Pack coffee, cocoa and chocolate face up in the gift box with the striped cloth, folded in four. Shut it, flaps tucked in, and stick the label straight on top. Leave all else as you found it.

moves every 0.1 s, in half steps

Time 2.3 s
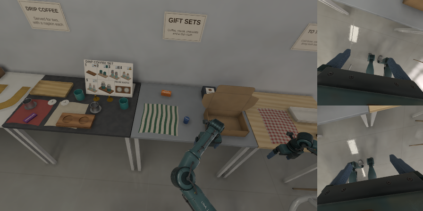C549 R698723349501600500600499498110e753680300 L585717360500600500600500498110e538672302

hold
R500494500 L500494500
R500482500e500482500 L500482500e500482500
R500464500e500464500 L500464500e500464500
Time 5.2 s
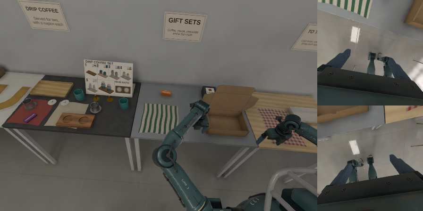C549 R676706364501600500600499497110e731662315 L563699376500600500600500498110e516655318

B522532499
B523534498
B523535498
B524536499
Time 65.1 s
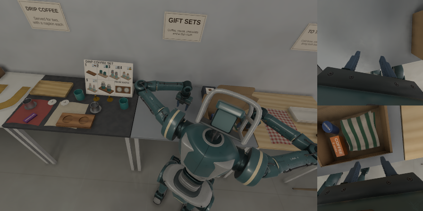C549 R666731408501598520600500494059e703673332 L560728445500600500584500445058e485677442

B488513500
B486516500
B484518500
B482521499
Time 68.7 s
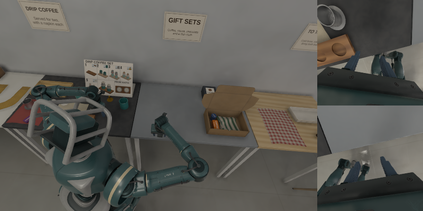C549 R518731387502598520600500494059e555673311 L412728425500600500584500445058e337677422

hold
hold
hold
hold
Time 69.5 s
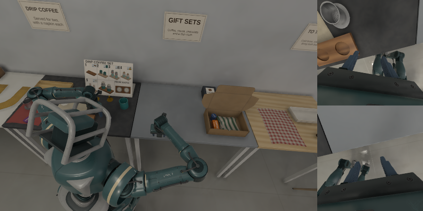C549 R518731387501598520600500494059e555673311 L406729425500600500584500446070e331680417

L408516507
L401518507500496500500
L398518507
L396518508500496500500e448542400
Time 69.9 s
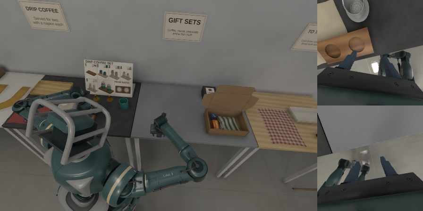C549 R518731387501598520600500494059e555673311 L384733427501600500585499448076e315689398

L396518508e459540402
L398520507499496503500e468536408
L398520507499496503500e478516415
L399518508
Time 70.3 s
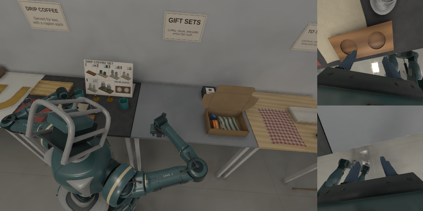C549 R518730387502598520600500494059e555673311 L361737428501600500587500450076e308696377

L397518510500496500500
L399516508
L399516508501496502500e498508451
L399518508501496502500e500508461
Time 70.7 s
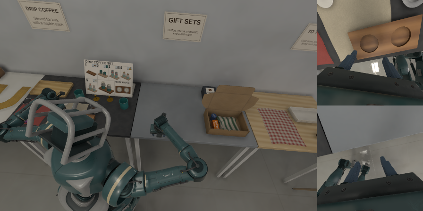C549 R518731387501598520600500494059e555673311 L339741430501600500588499453076e307697363

L397518510e500506468
L399518508501498502500e500500476
L398518507501496502500e501500487
L399518508500496500500e501500497
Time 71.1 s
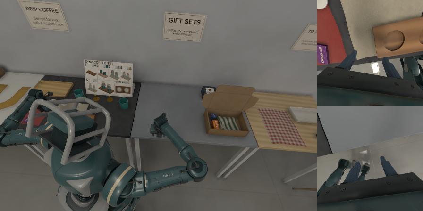C549 R518730387502598520600500494059e554673311 L316744431500600500589500455076e307698357

L399518508500496500500e499498503
L397518510501496502500e500498510
L399518508501496502500e499500520
L402518509
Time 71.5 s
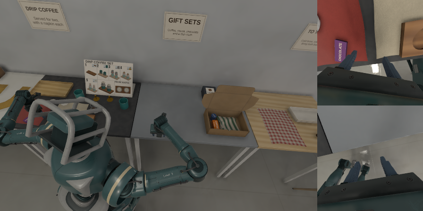C549 R518731387502598520600500494059e555673311 L293748433501600500591499458076e307698359

L409516509499498503500
L425512508499496503500
L446510506
L472504505
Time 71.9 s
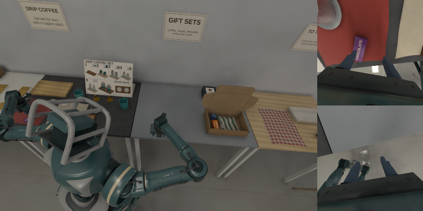C549 R518731387502598520600500494059e555673311 L276752434500600500591500459076e307697365

hold
hold
hold
L479508512500506500500
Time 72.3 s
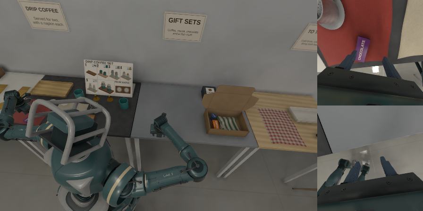C549 R518731387502598520600500494059e554673311 L275751434500600500591500459076e307696366

L463518520500512500500
L471530518500510500500
L486538507
L494542502
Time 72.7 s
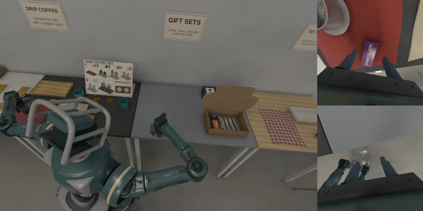C549 R518731387502598520600500494059e554673311 L269758437500600500589500454076e308697373

L498538501
L501524502
hold
hold
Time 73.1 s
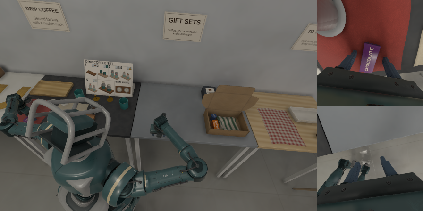C549 R518731387502598520600500494059e554673311 L269763437500600500589500454076e308698374

hold
L499500498
hold
hold
L499500498
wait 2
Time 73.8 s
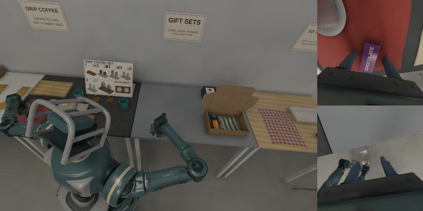C549 R518731387502598520600500494059e554673311 L269763437500600500589500454076e308698374

hold
L502500499500500500497
hold
hold
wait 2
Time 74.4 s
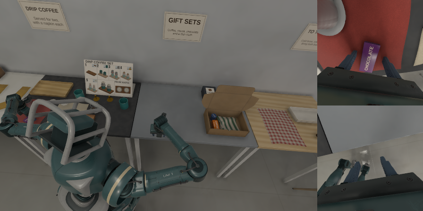C549 R518731387502598520600500494059e554673311 L269763437500600500589500454076e308698373

hold
L499500503500500500497
hold
L500500500500500500497
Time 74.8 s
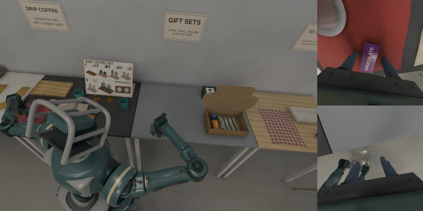C549 R518731387502598520600500494059e554673311 L269763437500600500589500454070e308698374

hold
L499500498500500500497
L500500500
L500500500500500500497
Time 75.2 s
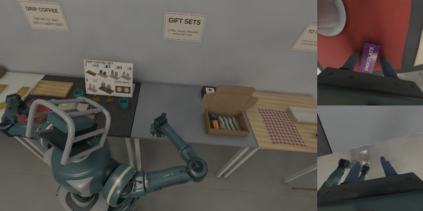C549 R518731387502598520600500494059e554673311 L269763437500600500589500454064e308698374

hold
L500500500500500500497
hold
L500500500500500500497
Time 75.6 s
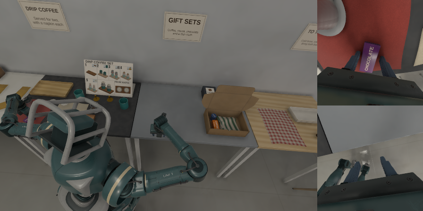C549 R518731387502598520600500494059e554673311 L269763437500600500589500454058e308698374

hold
L500500500500500500497
hold
L500500500500500500497
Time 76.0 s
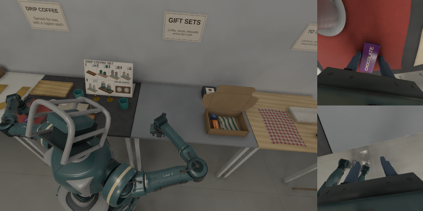C549 R518731387502598520600500494059e554673311 L269763437500600500589500454052e308698374

hold
L500500500500500500497
hold
L500500500500500500497
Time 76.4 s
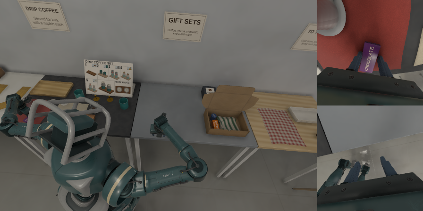C549 R518731387502598520600500494059e554673311 L269763437500600500589500454046e308698374

hold
L500500500500500500497
hold
L500500500500500500497
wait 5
L501500502
hold
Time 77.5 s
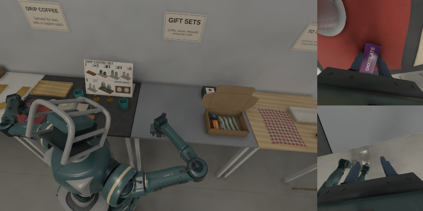C549 R518731387502598520600500494059e554673311 L269763437500600500589500454040e308698374

hold
hold
L500470500
L500436500
L503410498
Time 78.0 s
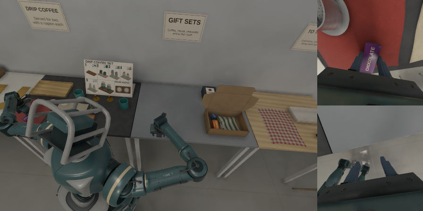C549 R518731387502598520600500494059e554673311 L269756437500600500589500454040e308696373

L509400499e498480489
L530404499
L559418498
L585448497
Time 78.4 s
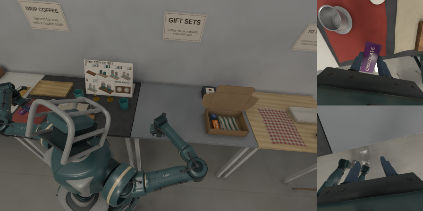C549 R518731387502598520600500494059e554673311 L276736437500600500589500454040e307692369

L603476498500502500500e495486465
L610492498
L613498495499502498500
L614500497e499484488
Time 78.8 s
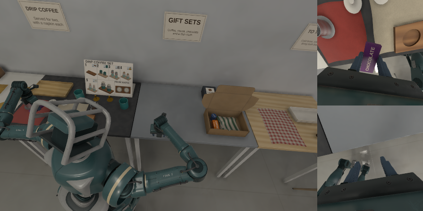C549 R518731387502598520600500494059e554674311 L299732437499600501588501453040e306691363

L613502495e499482496
L616502496
L616500496499502498500
L614498497
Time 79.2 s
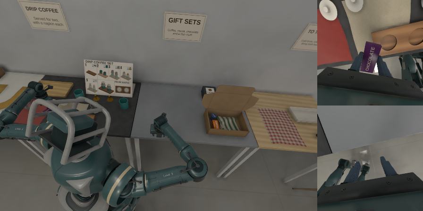C549 R518731387502598520600500494059e554673311 L324732436499600500588501452040e306688364

L613500498501502497500e503502537
L614500497501502497500e506504547
L614498497499502498500e508500558
L611498496e512494567
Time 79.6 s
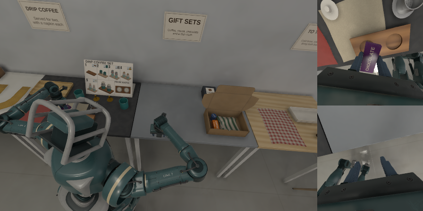C549 R518731387502598520600500494059e554673311 L349732435499600500587501451040e307688374

L610498498499502498500e518496572
L611498496
L613498498
L610500498500502500500
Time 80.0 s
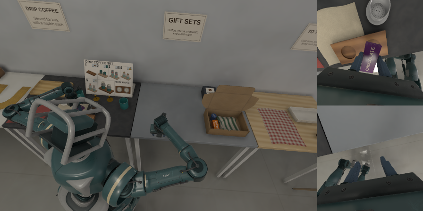C549 R518731387502598520600500494059e554673311 L373732435500600500587500450040e313686392

L610498498
L611498496
L610498498501502497500
Re500500500 L610498498e581488583
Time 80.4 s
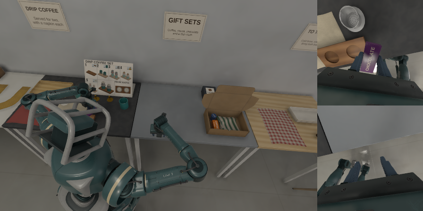C549 R518731387502598520600500494059e554673311 L398731434500600500586500449040e327685413

L610498498e589482577
L611496499500502500500e598488573
L610498498e603492563
L611500496
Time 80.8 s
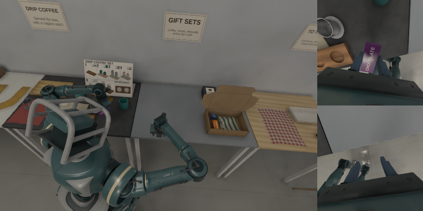C549 R518731387502598520600500494059e555673311 L422731434500600500585500448040e348682429

L611498496502502499500
L610496498
L608498499
L610498498e611492514
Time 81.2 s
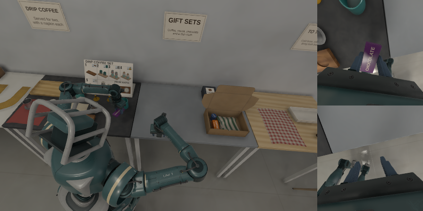C549 R518731387502598520600500494059e554673311 L447731433499600500585500447040e373681437

L610498498500502500500e610490505
L611498499e609492496
L611498499501502497500
L605496498501502497500
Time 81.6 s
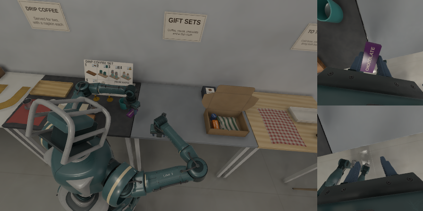C549 R518731387502598520600500494059e554673311 L472731433499600500584500446040e397680436

L598498498502502499500
L582498500502502499500
L563498500
L533500502
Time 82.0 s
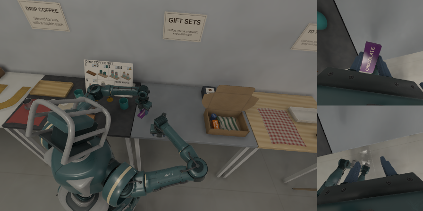C549 R518731387502598520600500494059e554673311 L490730432499600500584500445040e416680431

L508500502
L499500503
hold
hold
B500499500
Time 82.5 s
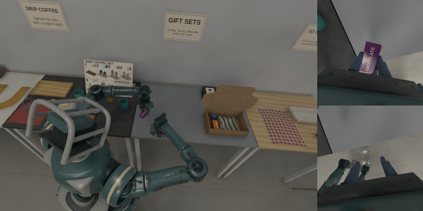C549 R518731387502598520600500494059e555673311 L492730432500600500584500445040e417680430

B501498501
B501496501
B501494502
B502493502
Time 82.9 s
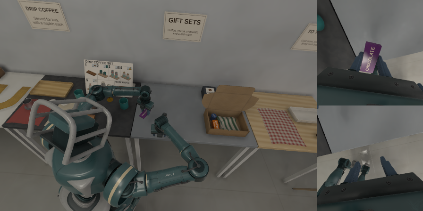C549 R519731386502598520600500494059e556673310 L493730432500600500584500446040e418680430

B503492503
B503490503
B503488504
B503487504
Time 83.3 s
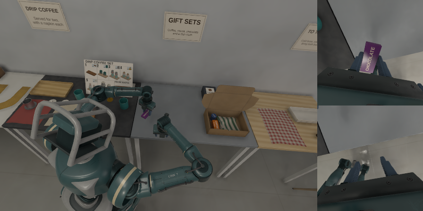C549 R523731386501598520600500495059e561673311 L496730431500600500584500446040e421680428

B504486504
B504484505
B505483506
B505481506
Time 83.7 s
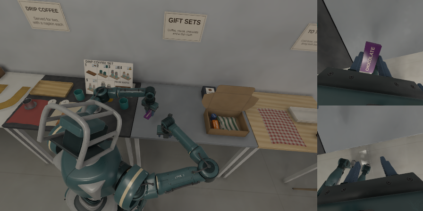C549 R528731385501598520600500497059e567673310 L501730430500600500585500448040e426680426

B505480506
B506478507
B506477507
B507476508
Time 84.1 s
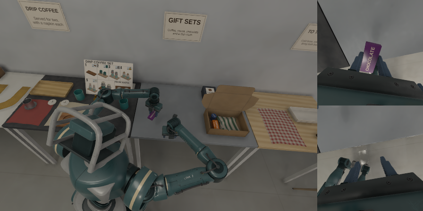C549 R536731384501598520600500499059e577673310 L508730429500600500586500449040e433680423

B507475508
B507474508
B507473509
B508471509
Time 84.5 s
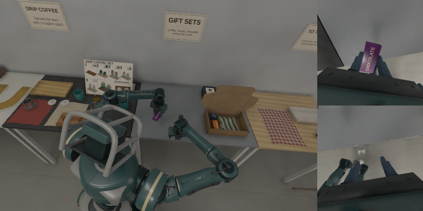C549 R546731384500598520600500501059e588673311 L516730427500600500588500452040e442680419

B508470510
B509469510
B509468510
B509467510
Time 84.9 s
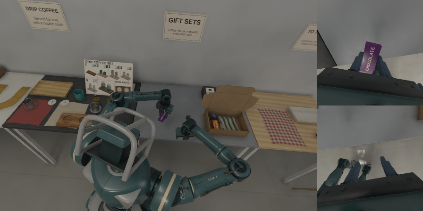C549 R557731383499598520600500504059e602673311 L527730426500600500589500454040e452680416

B509467511
B509466511
B510465511
B510464511
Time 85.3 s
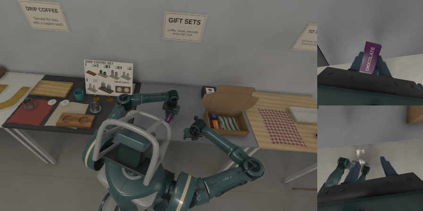C549 R570731383499598520600500508059e617673312 L538730424500600500591500457040e464680412

B510463512
B510463512
B511462512
B511462512
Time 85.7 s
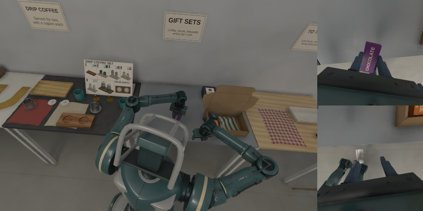C549 R584731383498598520599500511059e634673314 L550730423500600500592500461040e477680408

B511461513
B511461513
B511461512
B511460512
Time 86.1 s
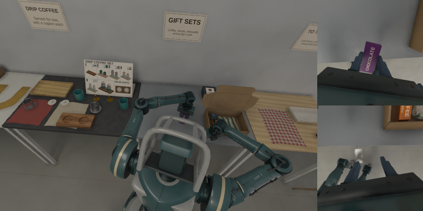C549 R599731384497598520599500515059e651673317 L563730423500600500593500464040e491680405

B511460513
B511460513
B511460513
B511460513
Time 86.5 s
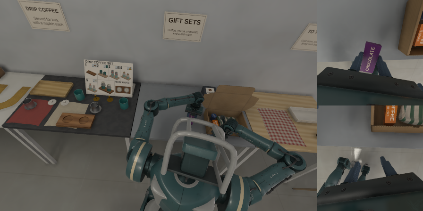C549 R614731385496598520598500519059e668673321 L577730422500600500595500468040e505680402

B511459513
B511460513
B511460513
B511460512
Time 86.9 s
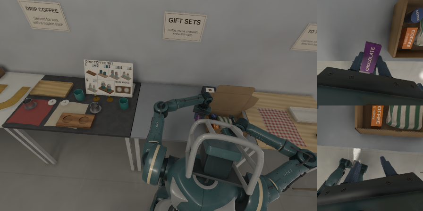C549 R628731387496598520597500523059e686673325 L590730423500600500596500472040e519680399

B511460512
B511461513
B511461513
B511461512
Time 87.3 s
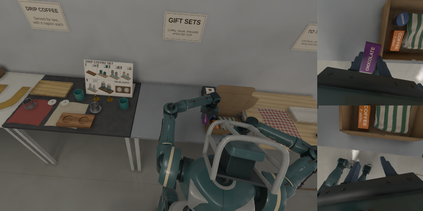C549 R643731389495598520596500527059e703673329 L603730424500600500597500476040e533680397

B511462512
B510463512
B510464512
B510464512
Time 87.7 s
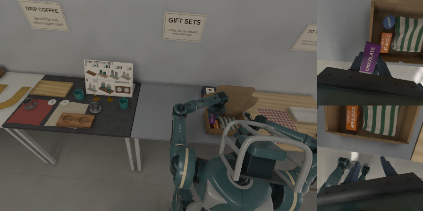C549 R657731392494598520595500530059e719673335 L616730425500600500598500479040e547680396

B510464511
B509465511
B509466511
B509467510
